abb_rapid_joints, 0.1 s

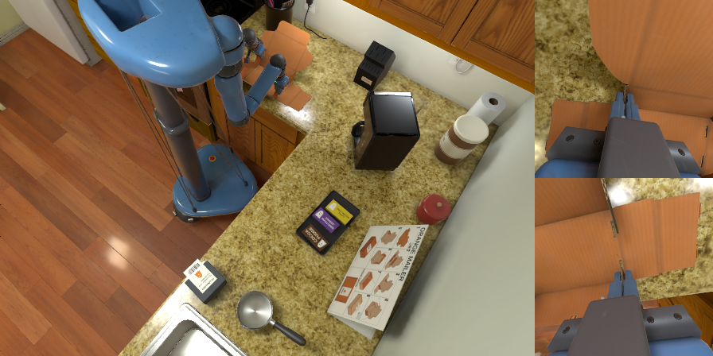R joints -17 0 109 0 -102 3, 438 -103 48, 12 3 -99, 25 -97 0, 6. L joints -17 -1 108 -14 -84 30, 507 143 60, 43 12 -89, 25 -97 -1, 6. Torso joints 816. Base. Camera -372 -1003 1458, 29 34 -90, 79 -61 2
T_ROB_R: MoveAbsJ [-17.4,0.0,108.7,-0.1,-101.8,2.7], vmax, fine, tool0;
T_ROB_R: g_MoveTo 6.4;
T_ROB_L: MoveAbsJ [-16.5,-0.9,107.8,-13.7,-84.0,29.6], vmax, fine, tool0;
T_ROB_L: g_MoveTo 6.0;
Set_torso [815.7];
Set_base [0.0,0.0,0.0];

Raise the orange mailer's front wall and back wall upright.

T_ROB_R: MoveAbsJ [-17.1,7.1,98.8,0.1,-106.9,3.4], vmax, fine, tool0;
T_ROB_R: g_MoveTo 0.0;
T_ROB_L: MoveAbsJ [-20.3,-6.2,110.0,-20.3,-74.5,35.1], vmax, fine, tool0;
T_ROB_L: g_MoveTo 0.0;
Set_base [0.1,0.0,0.0];
